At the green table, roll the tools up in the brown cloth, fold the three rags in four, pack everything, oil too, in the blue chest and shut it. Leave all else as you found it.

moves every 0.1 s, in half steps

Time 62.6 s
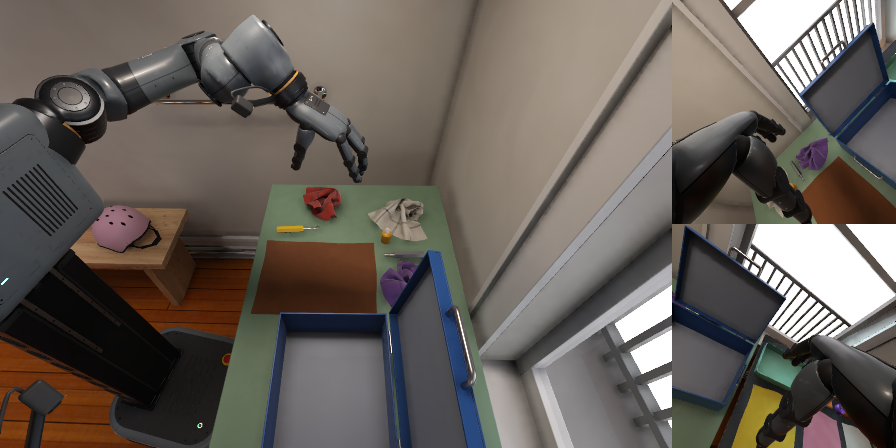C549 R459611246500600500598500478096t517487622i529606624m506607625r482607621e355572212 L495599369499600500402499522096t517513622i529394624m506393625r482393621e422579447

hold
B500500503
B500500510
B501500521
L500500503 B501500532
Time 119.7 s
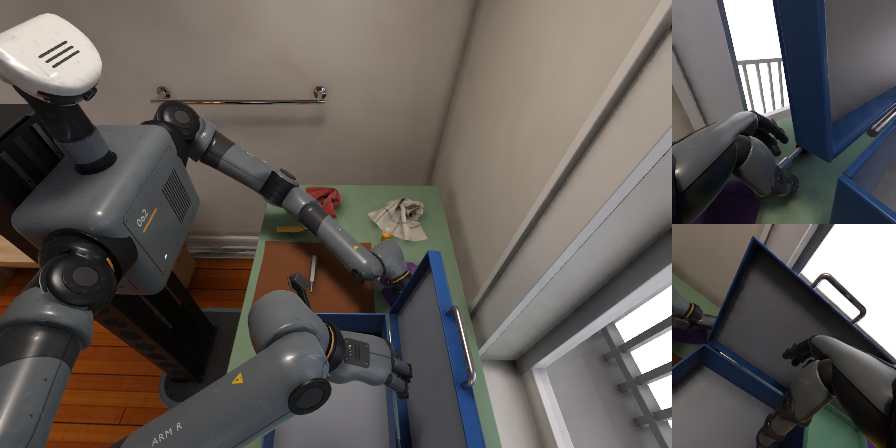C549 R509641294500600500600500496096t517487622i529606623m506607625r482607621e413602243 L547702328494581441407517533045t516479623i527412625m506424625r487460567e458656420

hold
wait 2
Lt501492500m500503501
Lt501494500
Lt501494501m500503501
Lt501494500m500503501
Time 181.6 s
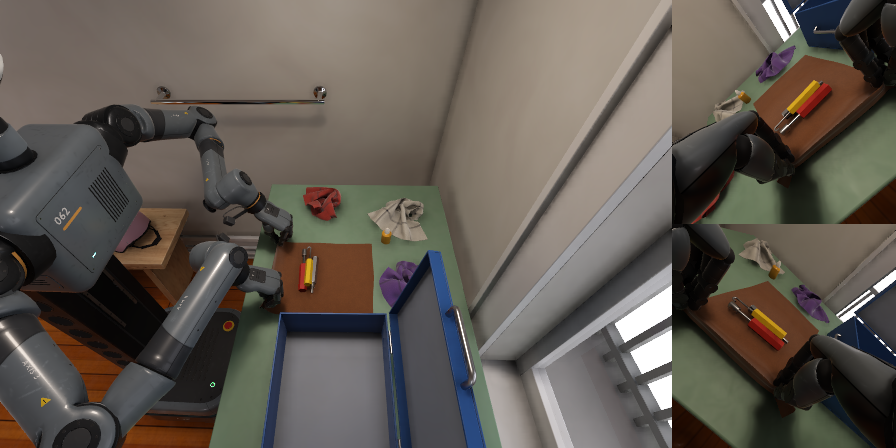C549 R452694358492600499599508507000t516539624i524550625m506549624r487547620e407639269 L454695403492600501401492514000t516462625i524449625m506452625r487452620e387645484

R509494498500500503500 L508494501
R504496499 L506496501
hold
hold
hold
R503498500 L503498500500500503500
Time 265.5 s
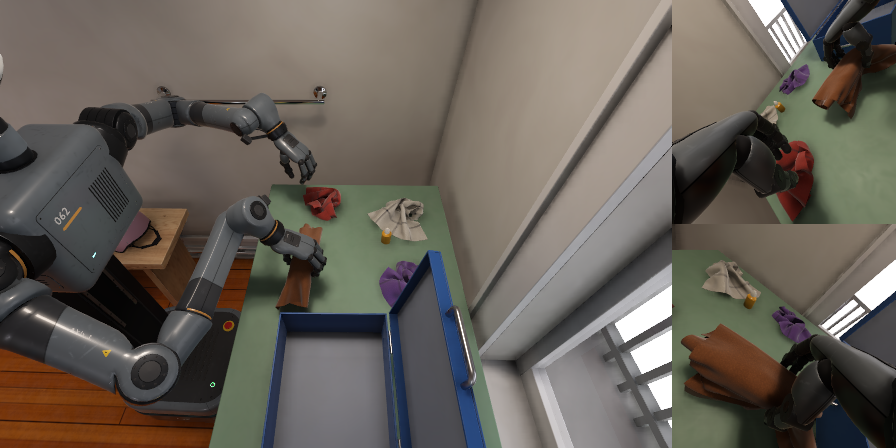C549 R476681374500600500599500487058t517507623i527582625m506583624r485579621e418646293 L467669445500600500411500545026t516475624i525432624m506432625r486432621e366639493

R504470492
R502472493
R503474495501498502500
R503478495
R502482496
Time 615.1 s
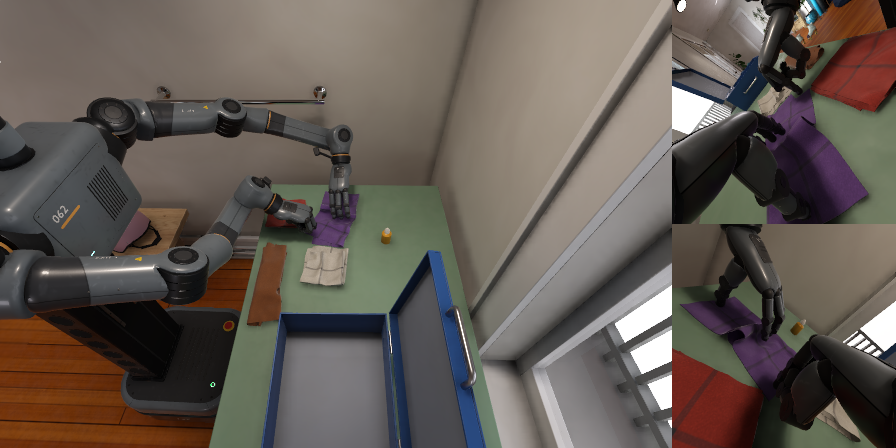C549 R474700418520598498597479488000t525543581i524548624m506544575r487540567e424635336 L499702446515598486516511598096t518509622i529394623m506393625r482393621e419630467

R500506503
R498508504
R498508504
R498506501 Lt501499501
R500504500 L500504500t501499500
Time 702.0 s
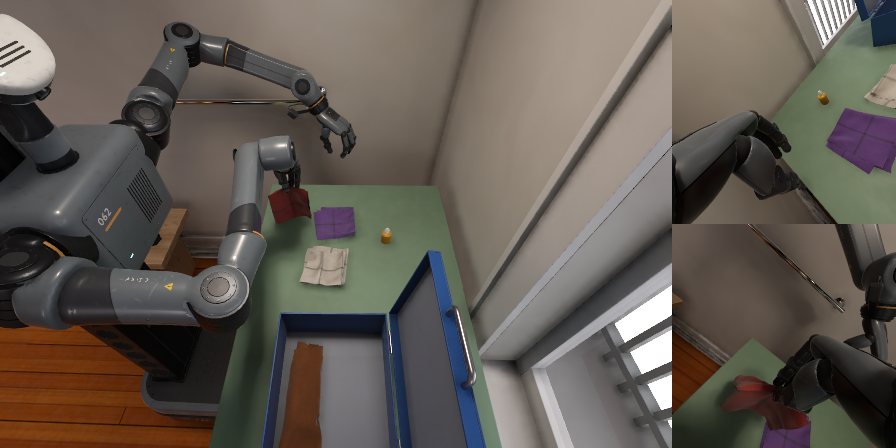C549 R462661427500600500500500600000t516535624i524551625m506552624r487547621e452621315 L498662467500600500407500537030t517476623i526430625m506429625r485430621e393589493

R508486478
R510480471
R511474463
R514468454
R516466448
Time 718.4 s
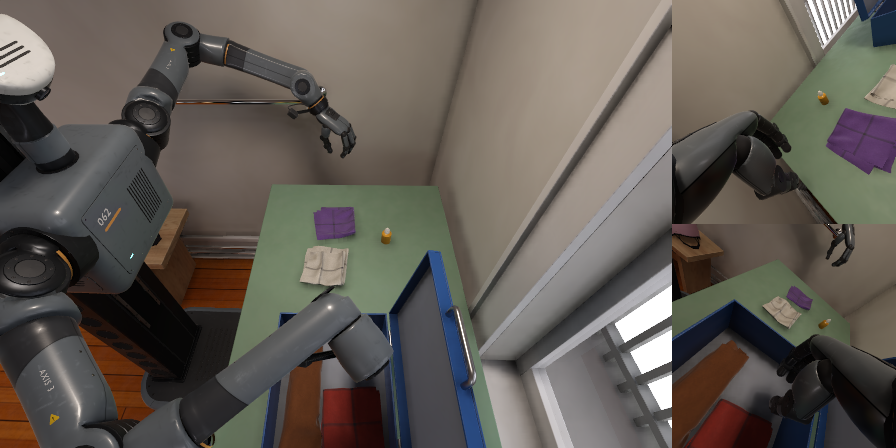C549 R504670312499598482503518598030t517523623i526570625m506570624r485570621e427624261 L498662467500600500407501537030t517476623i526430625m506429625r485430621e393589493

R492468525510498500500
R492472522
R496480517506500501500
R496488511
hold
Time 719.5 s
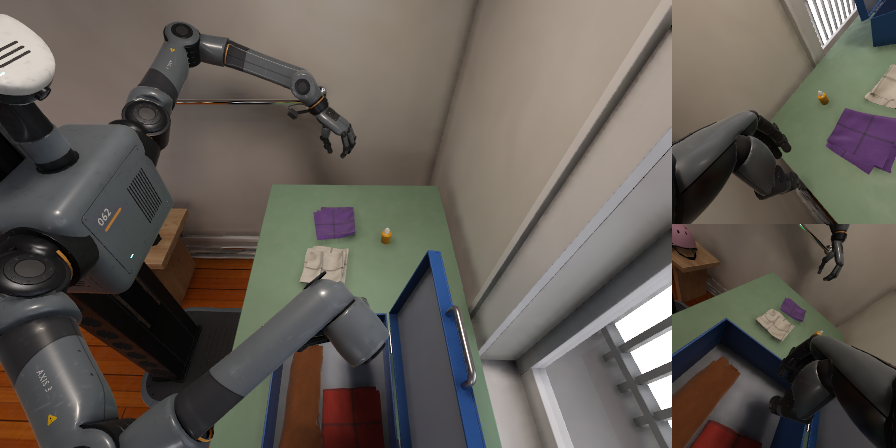C549 R502664318500599487502513599030t517523623i526570625m506570624r485570621e427623261 L498662467500600500407500537030t517476623i526430625m506429625r485430621e393589493

R496496529503498500500
R493498542
R492496550503500500500
R492496559504498499500
R490498566504498499500
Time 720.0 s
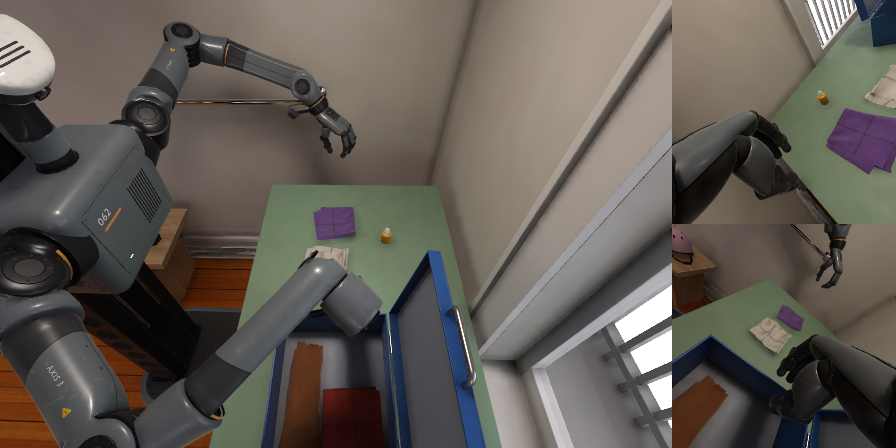C549 R500663331500599490500510599030t517523623i526570625m506570624r485570621e430625264 L498662467500600500407500537030t517476623i526430625m506429625r485430621e393589493

R491498570504498499500
R493498570e523500525
R493500570503498500500
R494502568506500501500
R497504568
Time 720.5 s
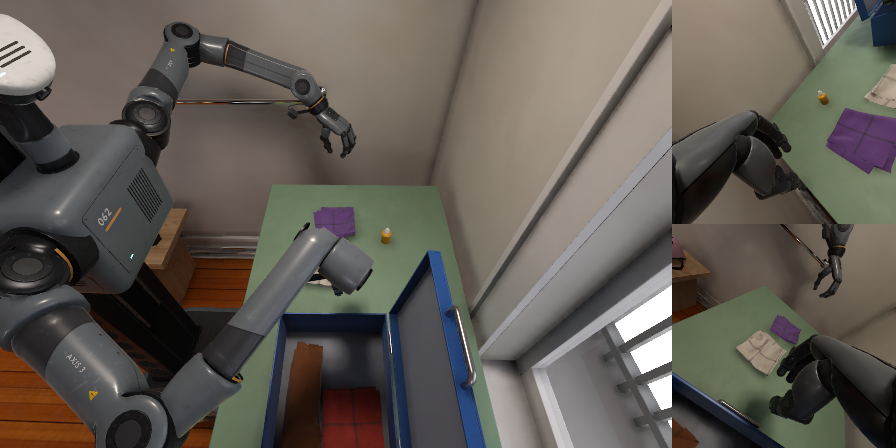C549 R498663350500600493500507600030t517523623i526570625m506570624r485570621e435626271 L498662467500600500407500537030t517476623i526430625m506429625r485430621e393589493

R497508568504498499500
R497514568
R497518568503498500500
R497522568504498499500
R497524568
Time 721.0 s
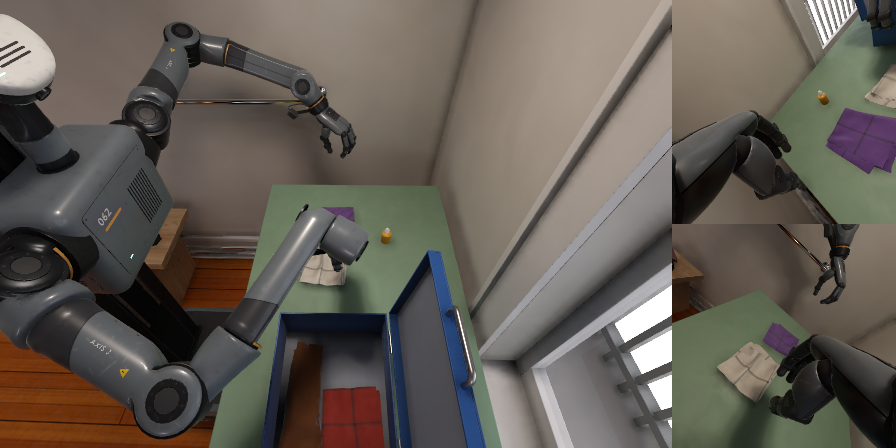C549 R498668368500600496498504600030t517523623i526570625m506570624r485570621e441630281 L498662467500600500407500537030t517476623i526430625m506429625r485430621e393589493

R497528568503500500500
R498530567504500499500
R497532565504498499500
R497534565e514506545
R498534564e513506547
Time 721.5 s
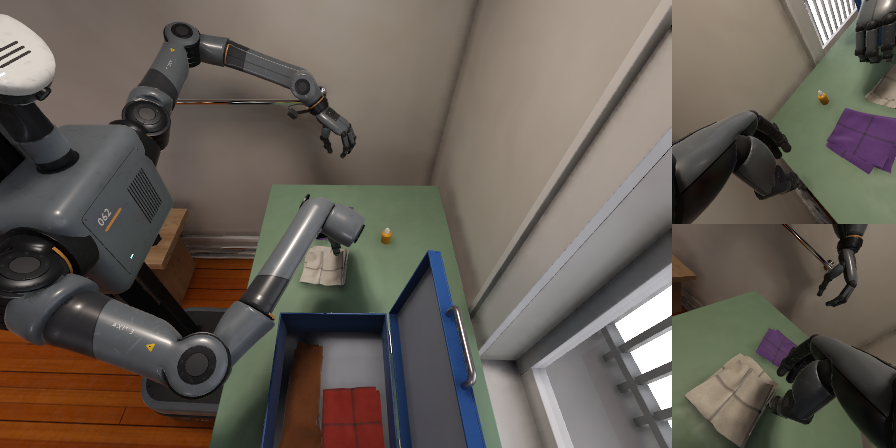C549 R497677386500600498497502600030t517523623i526570625m506570624r485570621e445633293 L498662467500600500407500537030t517476623i526430625m506429625r485430621e393589493

R498534564502498499500
R497534565503498500500
R498532564
R499532561502500499500
R498534557503498497500
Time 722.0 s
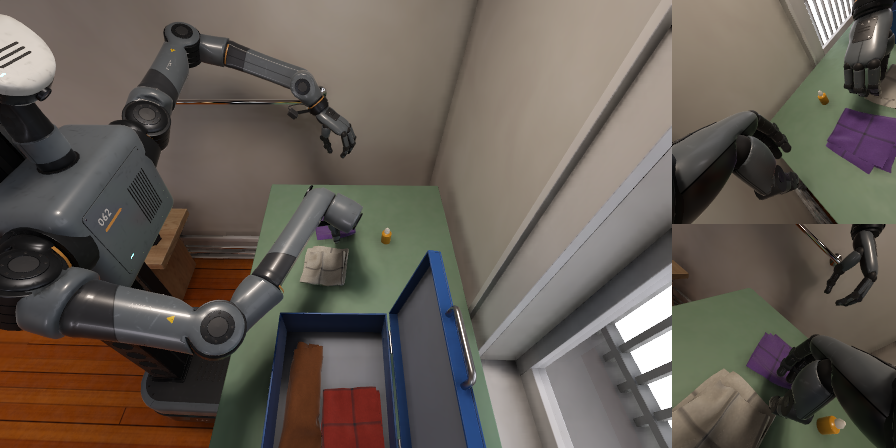C549 R497686404499600500496500600030t517523623i526570625m506570624r485570621e447636308 L498662467500600500407500537030t517476623i526430625m506429625r485430621e393589493

R498534551
R499532545
R499526537
R499520527
R500512518500498500500
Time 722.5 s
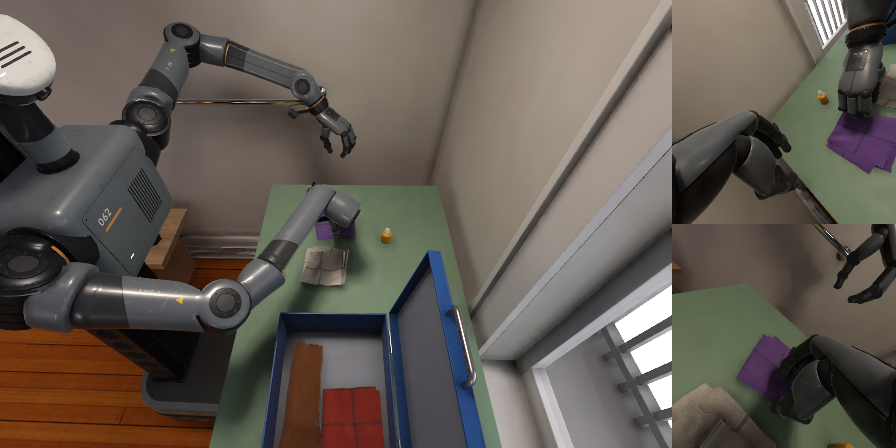C549 R497693414500600500495500600030t517523623i526570625m506570624r485570621e446638320 L498662467500600500407500537030t517476623i526430625m506429625r485430621e393589493

R499508511
hold
hold
R500500500
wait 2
R500502500
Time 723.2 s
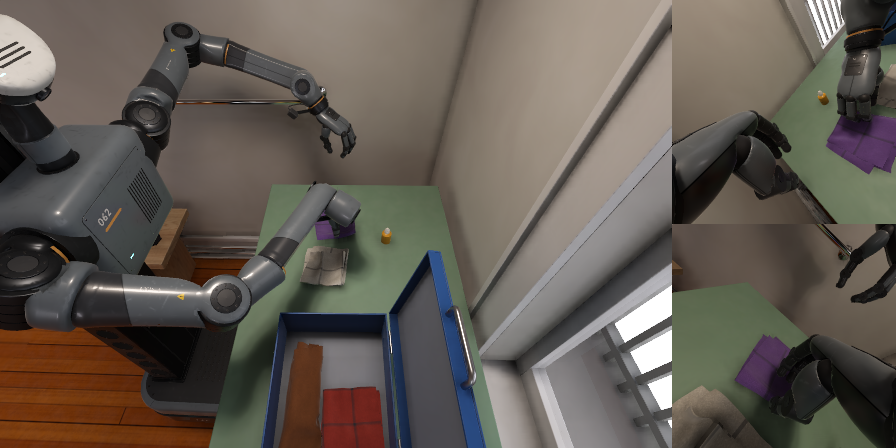C549 R497694415500600500494500600030t517523623i526570625m506570624r485570621e446638322 L498662467500600500407500537030t517476623i526430625m506429625r485430621e393589493

R500506497
R500510497
R502514496502500499500
R500516497
R502514496
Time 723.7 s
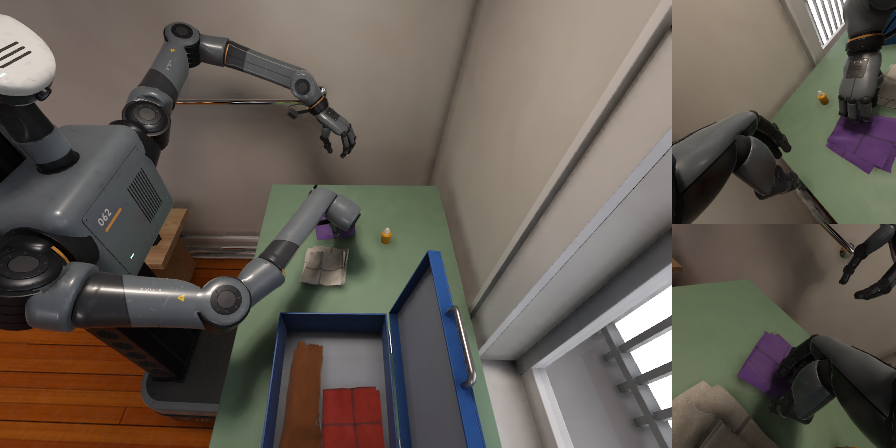C549 R497697414500600501494499600030t517523623i526570625m506570624r485570621e445639322 L498662467500600500407500537030t517476623i526430625m506429625r485430621e393589493

R502514496
R502516496
R500514497
R502508499
hold
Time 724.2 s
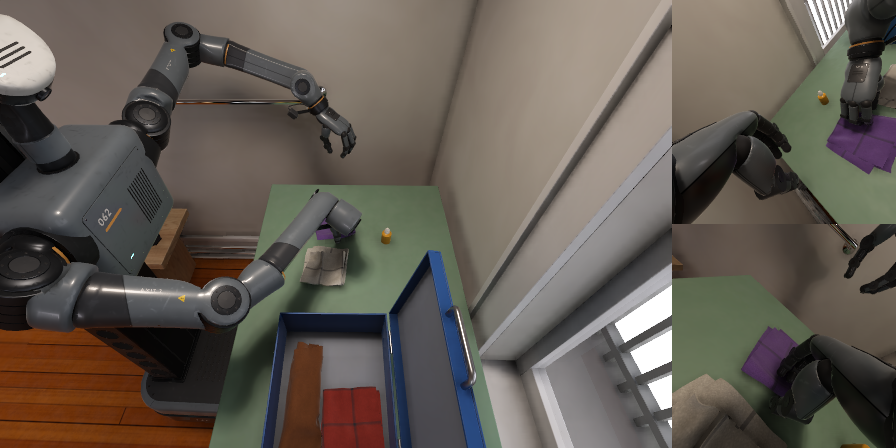C549 R498700413500600501494499600030t517523623i526570625m506570624r485570621e445641323 L498662467500600500407500537030t517476623i526430625m506429625r485430621e393589493

R500500500
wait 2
R499502498
R499504498
R500504500
R500504500
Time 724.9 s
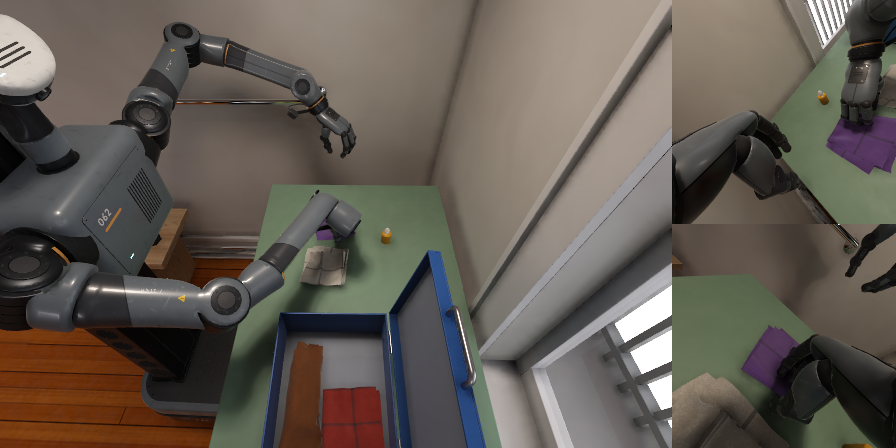C549 R498701413500600501494499600030t517523623i526570625m506570624r485570621e444641323 L498662467500600500407500537030t517476623i526430625m506429625r485430621e393589493

R500506500
hold
Ri500501500
R502506499
Rm500500501
R499506498500500500500
hold
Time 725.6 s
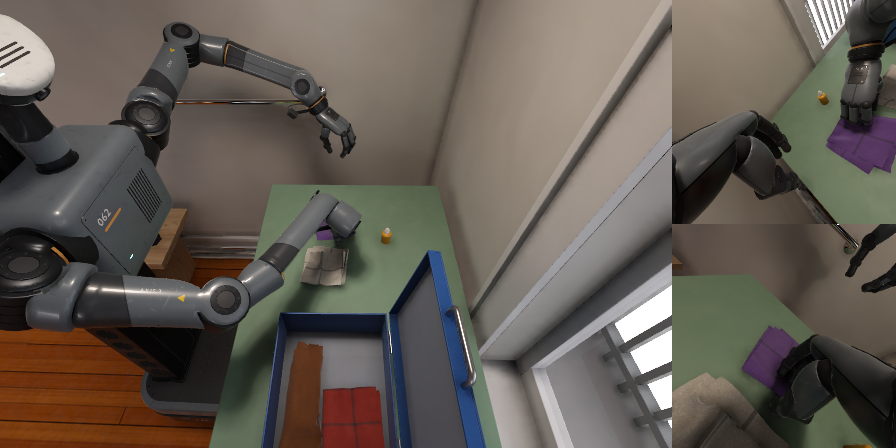C549 R498701414501600502494498600029t517523623i526569624m506569624r485570621e444641323 L497662467500600500407501537030t517476623i526430625m506429625r485430621e393589493

Ri500502500
Rm500501500
hold
Ri500502501
R500506500t500504500i500497500m500496500r500495500
R501506502
R500506503501500502500t500504500i500496500m500496500r500495500
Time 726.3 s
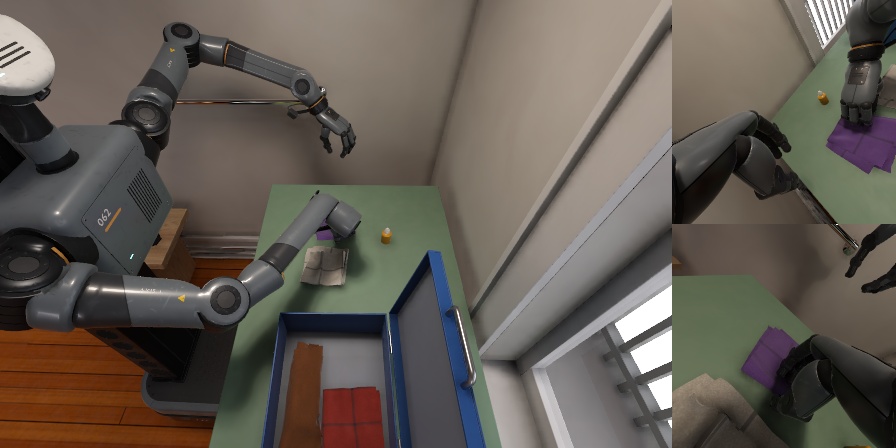C549 R497701414501600502494498600024t517527623i525567624m506567624r486566621e444641323 L497662467500600500407501537030t517476623i526430625m506429625r485430621e393589493

R500506503t500503500i500497500m500496500r500495500
R500506503t500503500i500497500m500496500r500495500
R500506503t500503500i500497500m500496500r500495500
R501504504500500500500t500503500m500496500r500495500
R501504504t500504501i500497501m500496501r500495500
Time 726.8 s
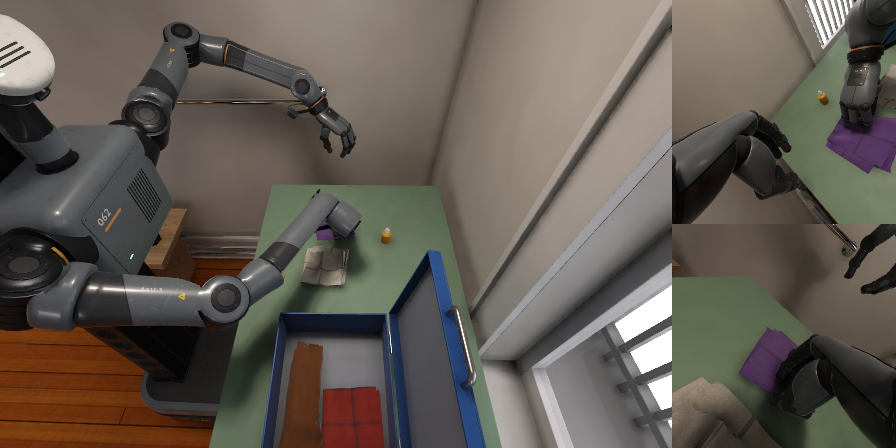C549 R497701416500600504494496600014t517531623i525562624m506561624r486558621e444641324 L497662467500600500407501537030t517476623i526430625m506429625r485430621e393589493

Rm500496501r500495500
R500506503501500502500t500505500i500497501m500496501r500495500
R501506504503500500500t500507499i500495500m500495500r500495500
R501506504t500508499i499494500m500494500r500495500
Rt500504500i499494500m500494500r500495500
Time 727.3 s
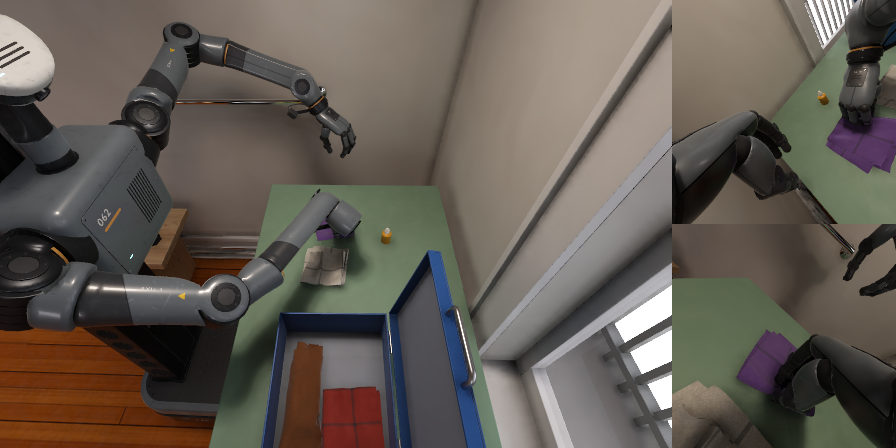C549 R497701417500600505493495600005t517534625i524556625m506555625r487551621e444641325 L497662466500600500407501537030t517476623i526430625m506429625r485430621e393589493

Rt500502499i499493499m500494499
Ri499493499m500499499
R502506499t500509498i500497499m500498499
Rt501516496i500495498m500497499
Rt502522494i499492496m500495498
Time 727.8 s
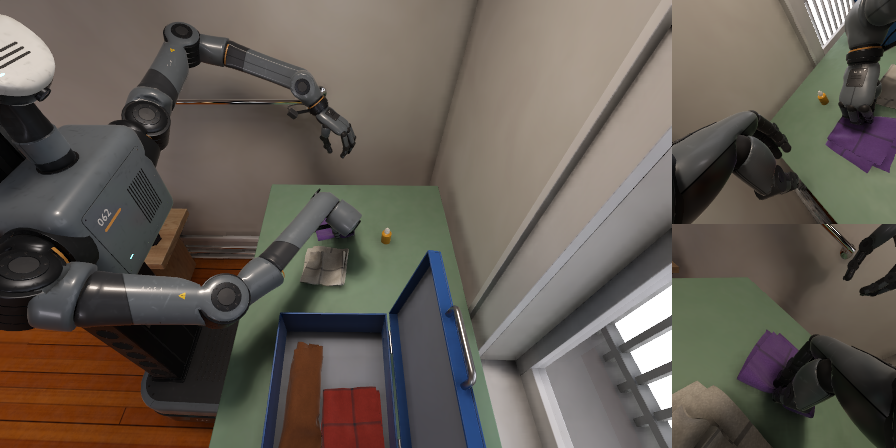C549 R497701417500600505493495600000t516535624i524550625m506552625r487548621e444641325 L497662466500600500407501537030t517476623i526430625m506429625r485430621e393589493

Rt503523493i499491496m500494498
Rt503522492m500494497
Rt503522492i499491496m500493497
Rt504523492
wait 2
R501500502
R501498502
R501492504
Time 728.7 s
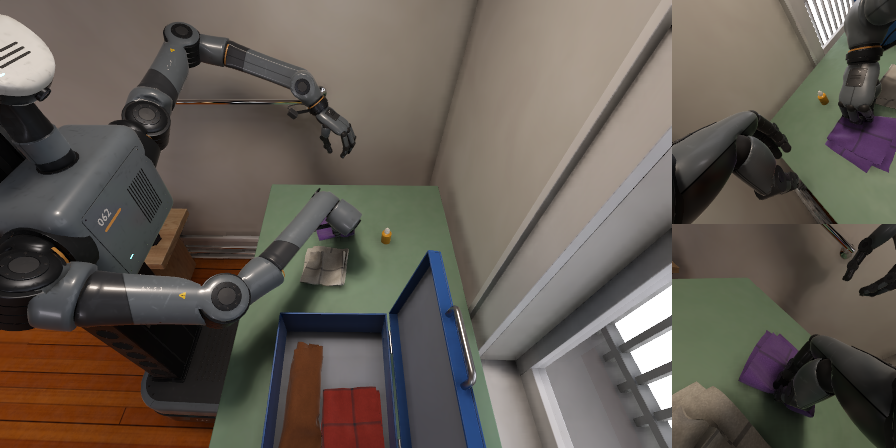C549 R497701417500600505494495600000t515537624i523547623m506551625r487548621e444641325 L498662467500600500407501537030t517476623i526430625m506429625r485430621e393589493

R501486504500502500500m500493497
R499482506
R501480504
R501480504498500501500
R501480504
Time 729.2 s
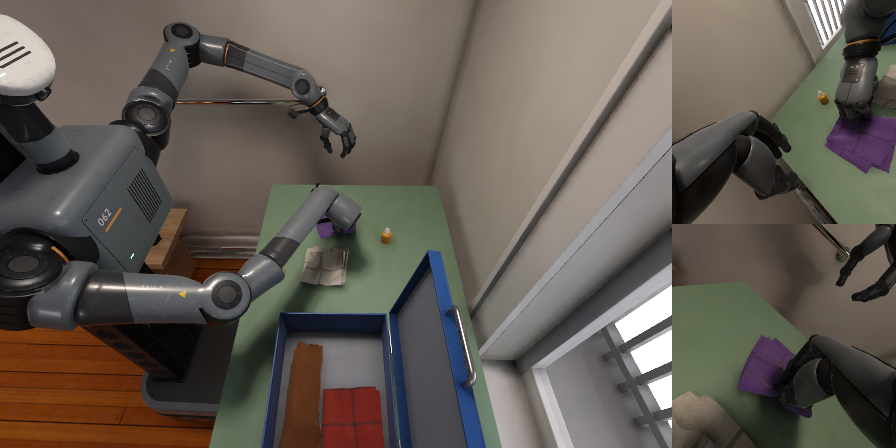C549 R498696418500600504494496600000t514539624i523544622m506552625r487548621e445640325 L498662467500600500407500537030t517476623i526430625m506429625r485430621e393589493

R499480506i500496498
R499480506
R500486503500502500500
R501490502
hold
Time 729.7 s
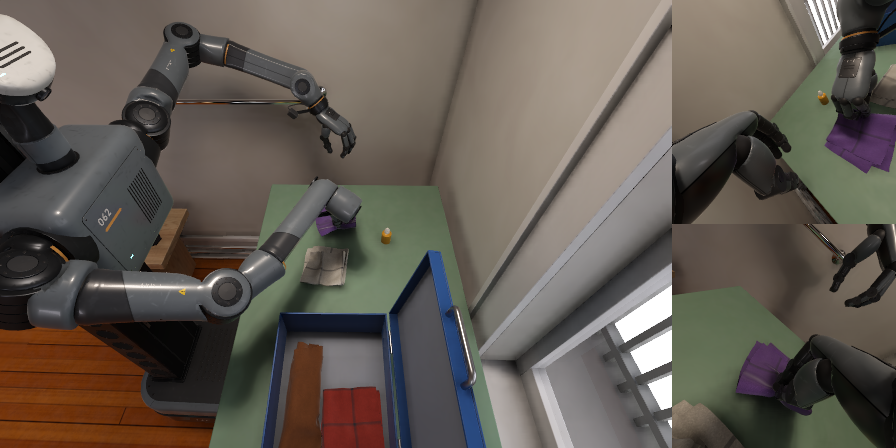C549 R498692419500600504495496600000t514539624i523544622m506552625r487548621e445638326 L498662467500600500407501537030t517476623i526430625m506429625r485430621e393589493

hold
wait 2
R498496501
R498492504
R499486506497500500500
R499482508
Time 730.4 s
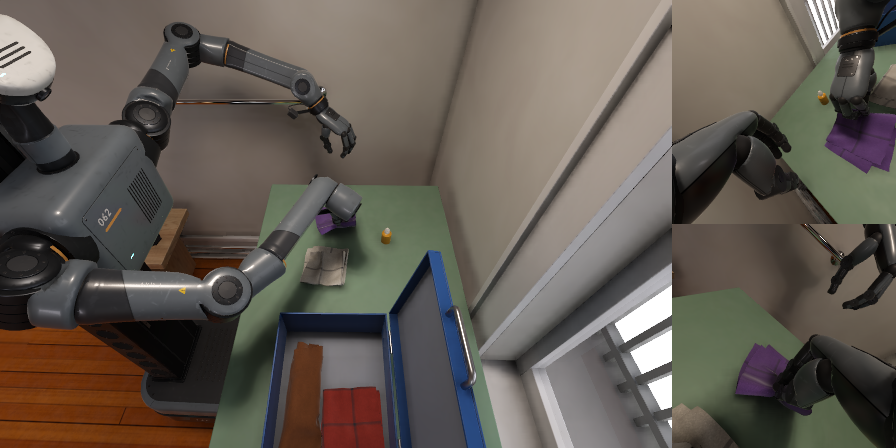C549 R498690420499600503495497600000t514539624i523544622m506552625r487548621e446637326 L498662467500600500407500537030t517476623i526430625m506429625r485430621e393589493

R499476511
R497470513
R496464511497502500500
R498458510
R498450504
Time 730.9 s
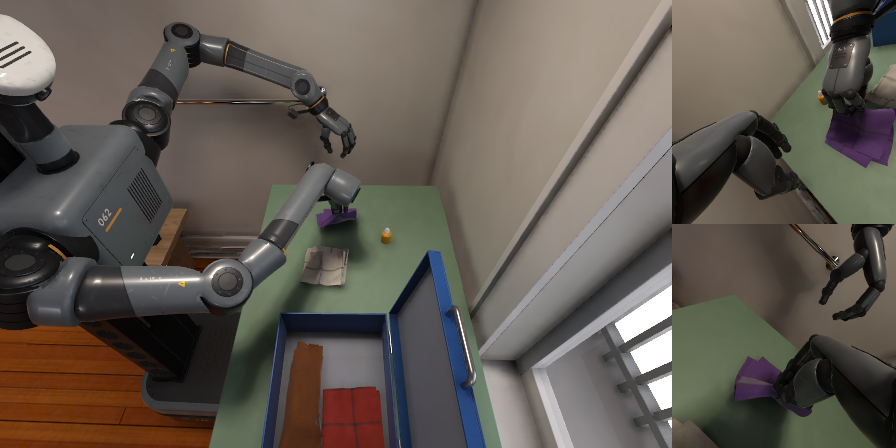C549 R497682423500600501496499600000t514539624i523544622m506552625r487548621e447633328 L498662467500600500407500537030t517476623i526430625m506429625r485430621e393589493

R497444497
R495436488497502500500e512472480
R496430483e514468476
R495428475498502501500
R497432468498502501500
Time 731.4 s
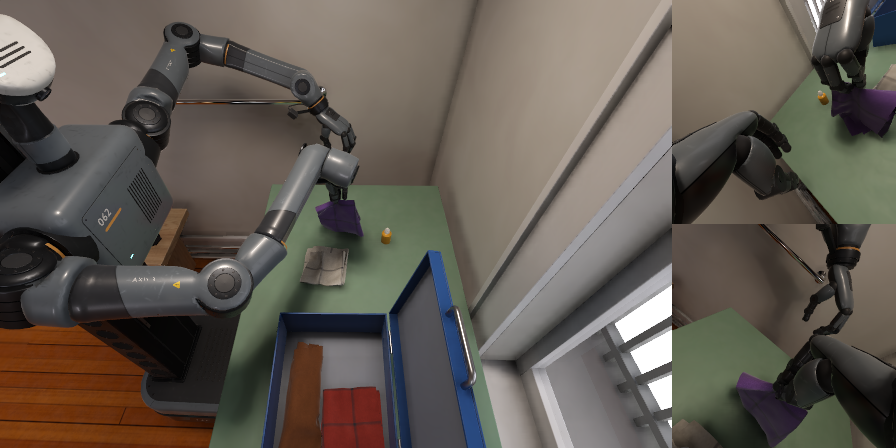C549 R496665420500600500498500600000t514539624i523544622m506552625r487548621e450626322 L498662467500600500407500537030t517476623i526430625m506429625r485430621e393589493

R499440462
R499448454500502500500
R498452444
R498456434498502501500
R498460429498502501500
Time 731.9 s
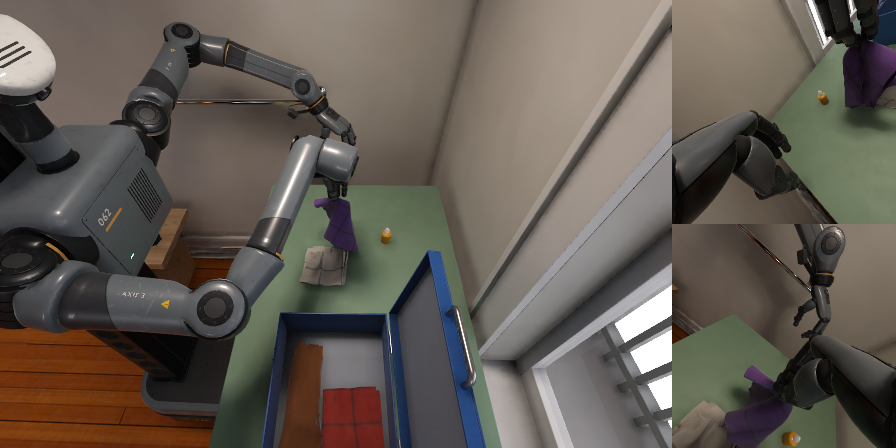C549 R496650406500600500500500600000t514539624i523544622m506552625r487548621e451623310 L498662467500600500407501537030t517476623i526430625m506429625r485430621e393589493

R498464426501502502500
R499470423501502502500e490494435
R499474420498502501500
R499480423498502501500
R498484426
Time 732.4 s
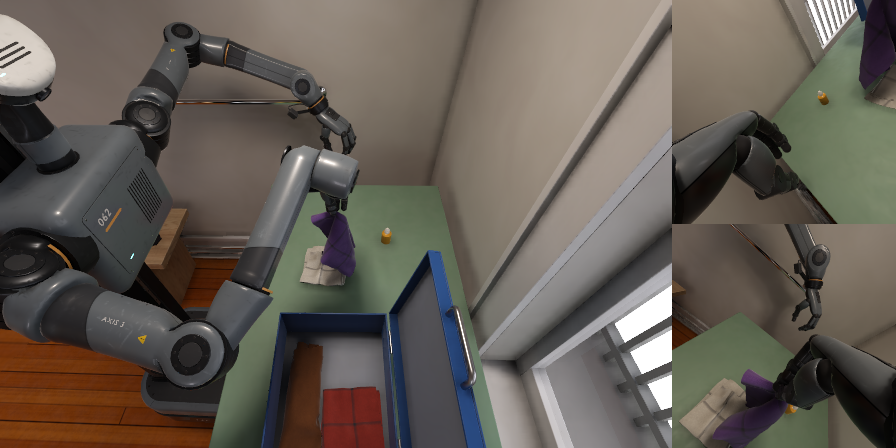C549 R495643386500600500502500600000t514539624i523544622m506552625r487548621e448622293 L498662467500600500407501537030t517476623i526430625m506429625r485430621e393589493

R500488425
R501488423
R501488423500502500500
R501488423
R502492421
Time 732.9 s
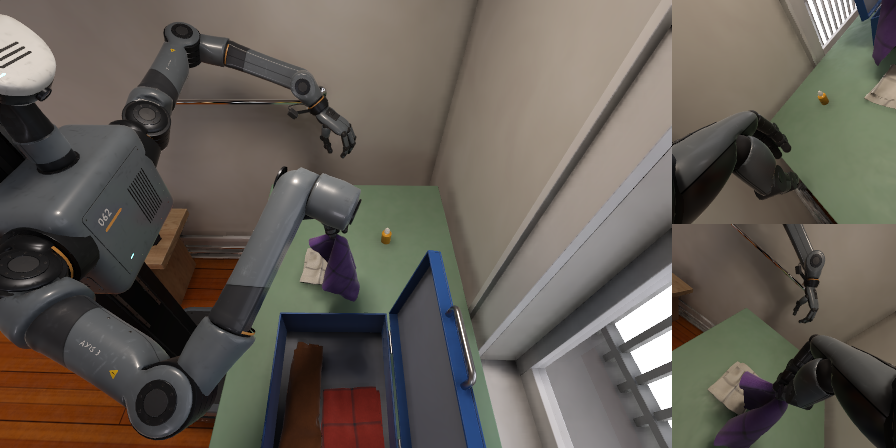C549 R495639365501600500503500600000t514539624i523544622m506552625r487548621e442623279 L498662467500600500407501537030t517476623i526430625m506429625r485430621e393589493

R503492422
R503494422e471492456
R503494422
R503496422
R503500422
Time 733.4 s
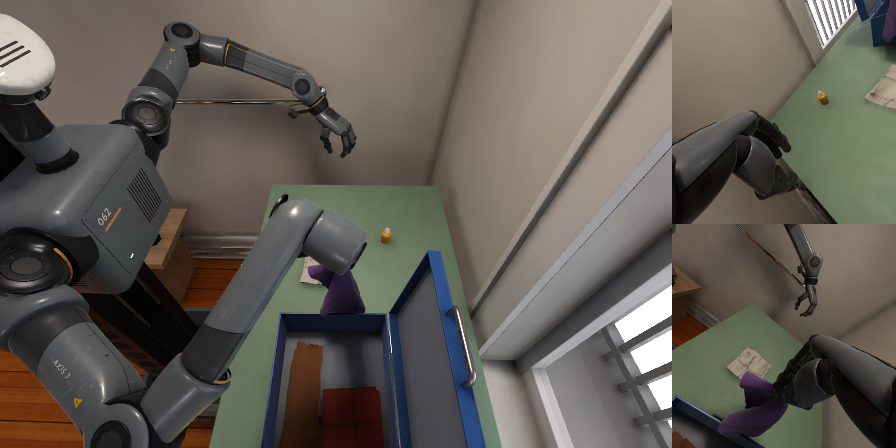C549 R496638344500600500503500600000t514539624i523544622m506552625r487548621e434622268 L498662467500600500407501537030t517476623i526430625m506429625r485430621e393589493

R506500422
R506502422498502501500
R506502422
R507502421
R507504421
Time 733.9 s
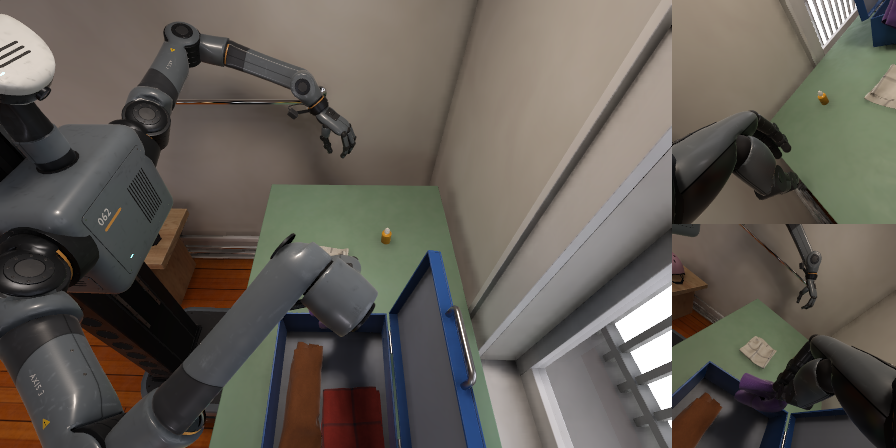C549 R497638323500600500504500600000t514539624i523544622m506552625r487548621e427622261 L498662467500600500407501537030t517476623i526430625m506429625r485430621e393589493

R507504421497500500500
R509506423e483488483
R509506423e488486486
R510508424497500500500e488490489
R508508425496500501500
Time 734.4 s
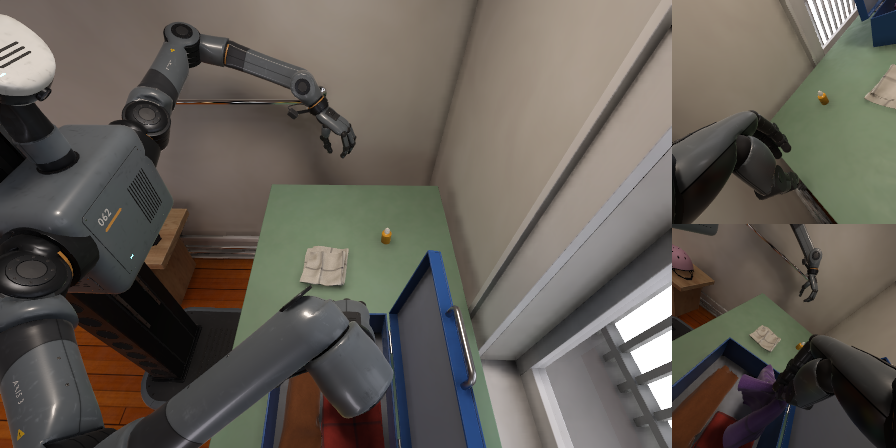C549 R500640303500600498503502600000t514539624i523544622m506552625r487548621e422620256 L498662467500600500407501537030t517476623i526430625m506429625r485430621e393589493

R508510425
R507510427497500500500
R508516428497500500500
R508520431496500501500
R505514456
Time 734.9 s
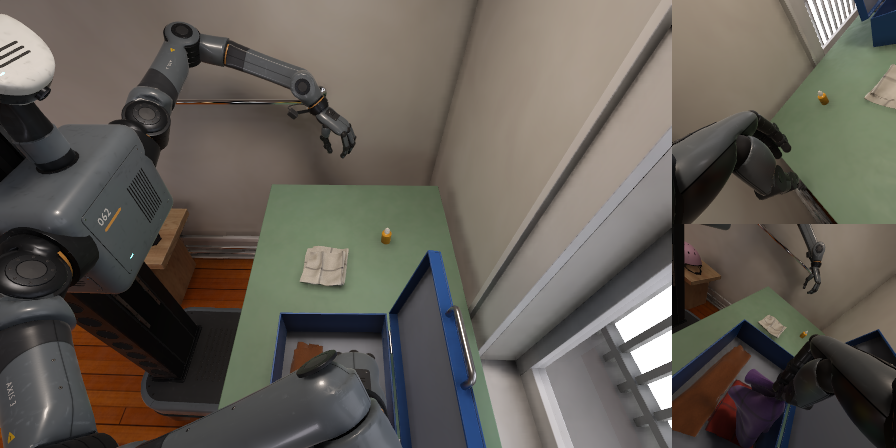C549 R502644283500600496503504600000t514539624i523544622m506552625r487548621e421619255 L498662467500600500407501537030t517476623i526430625m506429625r485430621e393589493

R503504485
hold
hold
hold
hold
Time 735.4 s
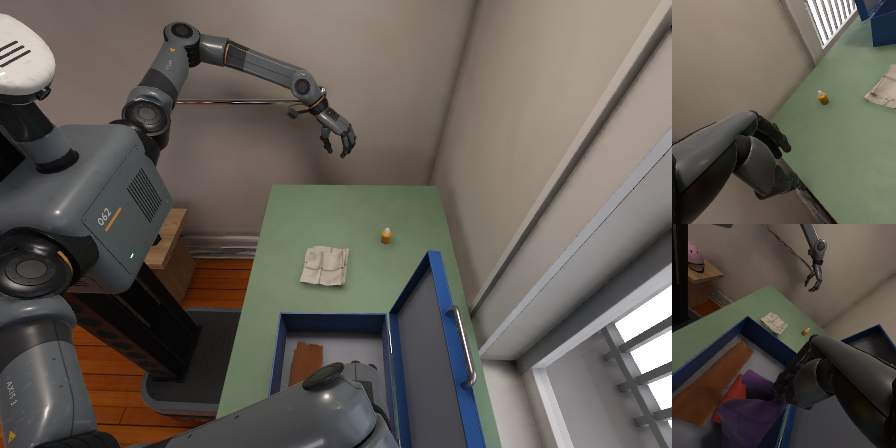C549 R502644281499600495503505600000t514539624i523544623m506552625r487548621e421619255 L498662467500600500407501537030t517476623i526430625m506429625r485430621e393589493

R505518472497500500500
R508534447496500498500
R506542445496500498500
R504540455494500499500
R502536467493500501500
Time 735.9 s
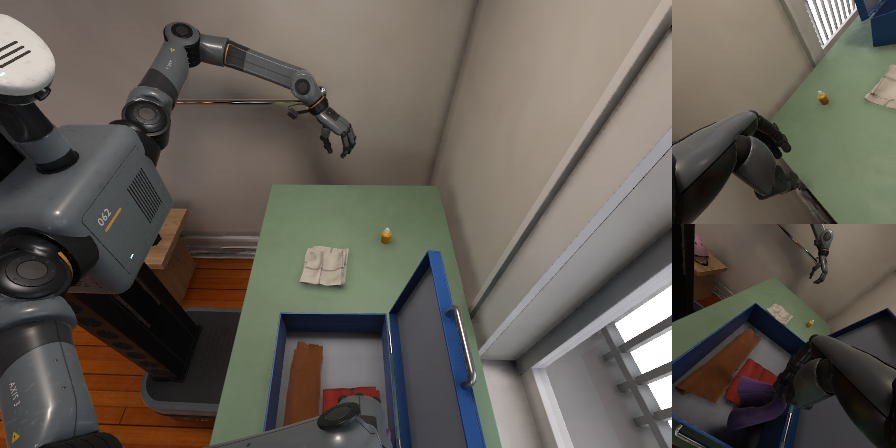C549 R504652270500600492503508600000t514539624i523544623m506552625r487548621e421620255 L498662466500600500407500537030t517476623i526430625m506429625r485430621e393589493

R501532479
R500532484494500499500
R500532487494500499500
R501528492494500499500
R501522494
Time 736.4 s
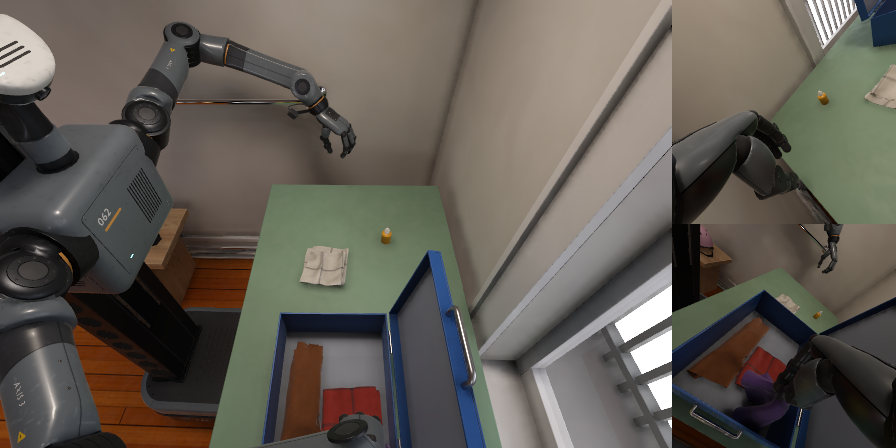C549 R504661266500599487503513599000t514539624i523544623m506552625r487548621e421622256 L498662467500600500407500537030t517476623i526430625m506429625r485430621e393589493

R500514497497500500500
R499510498
hold
R500502500
hold
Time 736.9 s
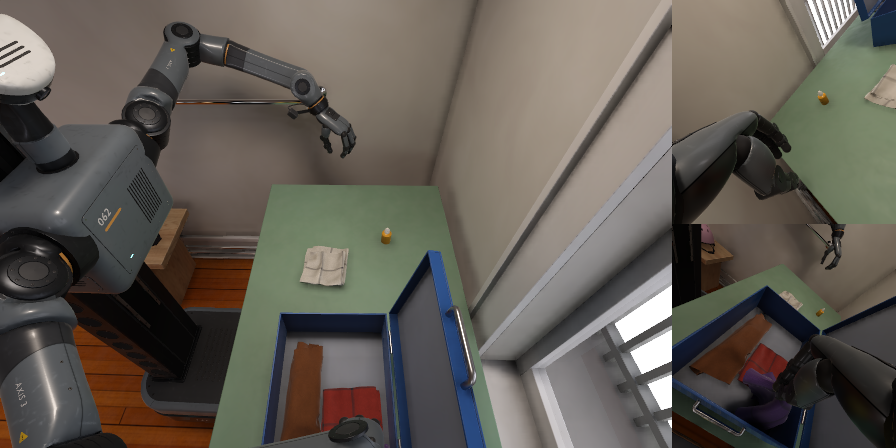C549 R504663265500599486503514599000t514539624i523544623m506552625r487548621e421623256 L498662467500600500407500537030t517476623i526430625m506429625r485430621e393589493

hold
hold
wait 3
R498494501
R498488504
R498476507503500500500e502484496
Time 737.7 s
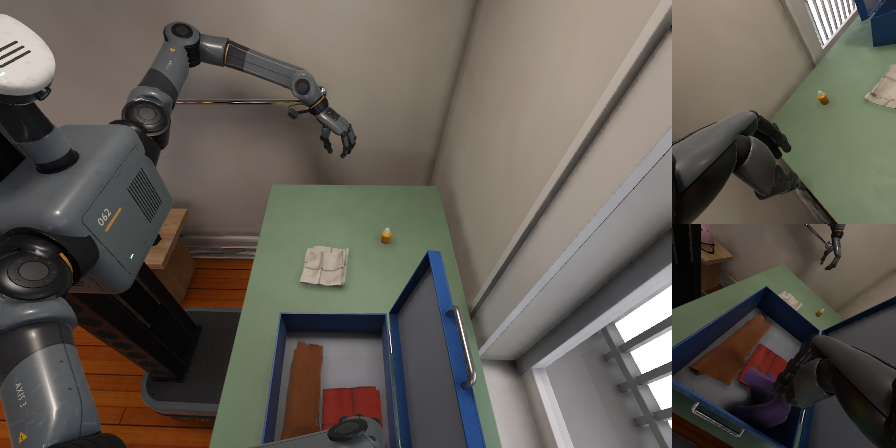C549 R504662266500599486503514599000t514539624i523544623m506552625r487548621e420623256 L498662467500600500407500537030t517476623i526430625m506429625r485430621e393589493

R498468510
R498462510503500500500
R496462514504500502500
R496460514506500501500
R496460514
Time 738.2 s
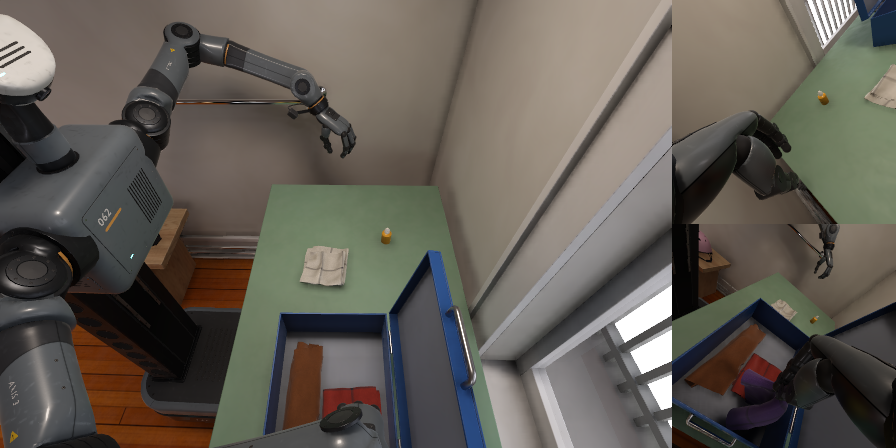C549 R503652269499599489503511599000t514539624i523544623m506552625r487548621e421619255 L498662467500600500407500537030t517476623i526430625m506429625r485430621e393589493

R494462515503500500500
R494464518503500500500
R494462518506500501500
R496462517
R496464517503500500500
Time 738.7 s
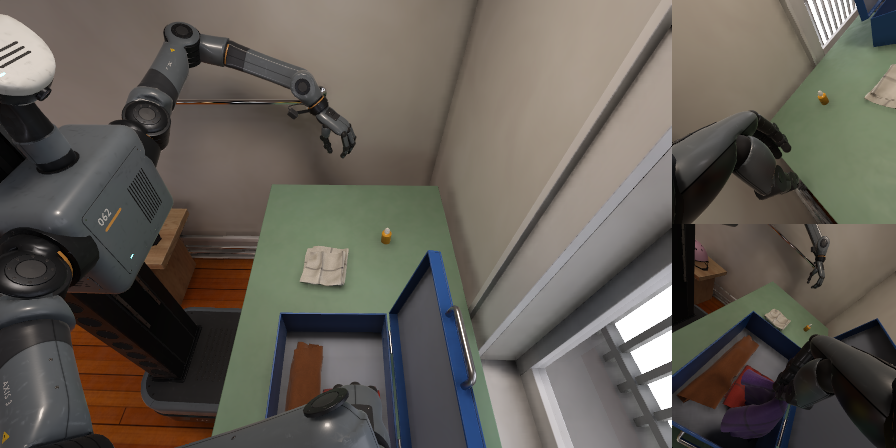C549 R502642273499600493503507600000t514539624i523544623m506552625r487548621e421617255 L498662467500600500407500537030t517476623i526430625m506429625r485430621e393589493

R494468518503500500500
R496476514503500500500
R498484510503500500500
hold
hold
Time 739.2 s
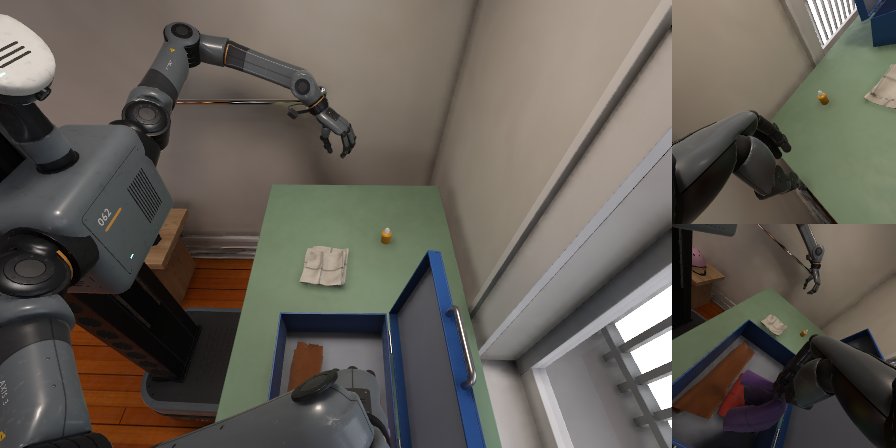C549 R501637277499600495503505600000t514539624i523544623m506552625r487548621e421615255 L498662467500600500407500537030t517476623i526430625m506429625r485430621e393589493

hold
hold
hold
hold
hold
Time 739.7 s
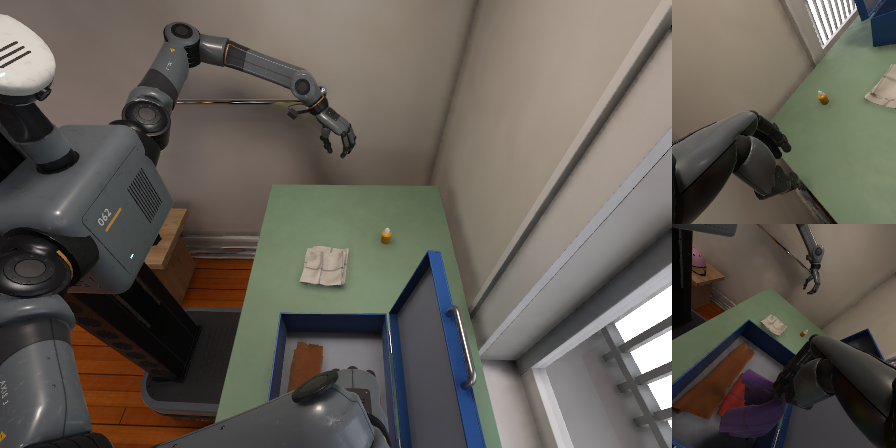C549 R501637277499600495503505600000t514539624i523544623m506552625r487548621e421615255 L498662467500600500407500537030t517476623i526430625m506429625r485430621e393589493

hold
hold
hold
hold
hold
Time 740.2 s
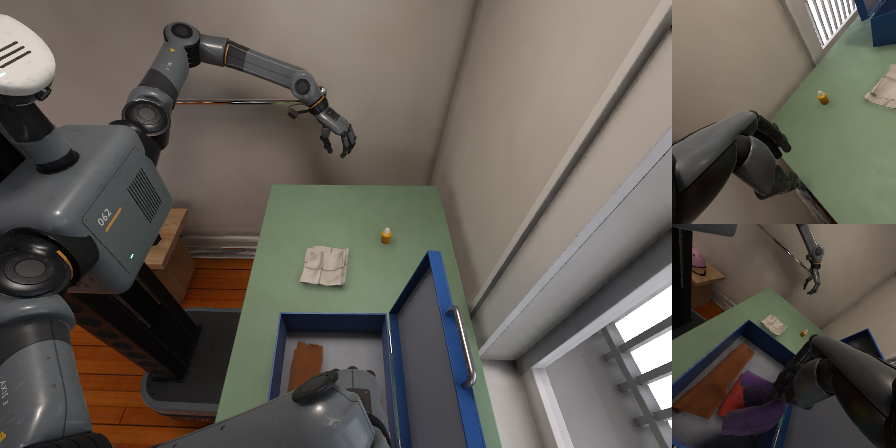C549 R501637277499600495503505600000t514539624i523544623m506552625r487548621e421615255 L498662467500600500407500537030t517476623i526430625m506429625r485430621e393589493

hold
hold
hold
hold
hold
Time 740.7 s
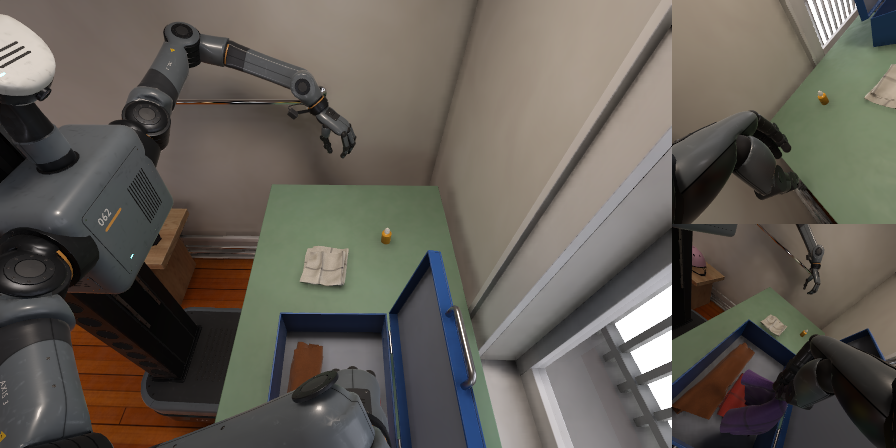C549 R501637277499600495503505600000t514539624i523544623m506552625r487548621e421615255 L498662467500600500407500537030t517476623i526430625m506429625r485430621e393589493

hold
hold
hold
hold
hold
